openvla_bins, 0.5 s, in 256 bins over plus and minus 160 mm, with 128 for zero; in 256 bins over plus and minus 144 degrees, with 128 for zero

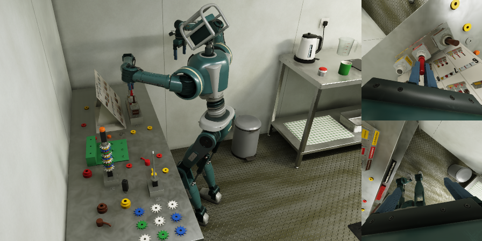R -5 -457 2125, 0 83 56, 49 -49 72, 110. L -333 -219 2036, 0 83 56, -53 48 -70, 12. Base. Camera 1157, 0 -83 -56

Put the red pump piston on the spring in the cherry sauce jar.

128 128 128 128 128 128 255 128 136 135 128 128 128 0 128 128 128
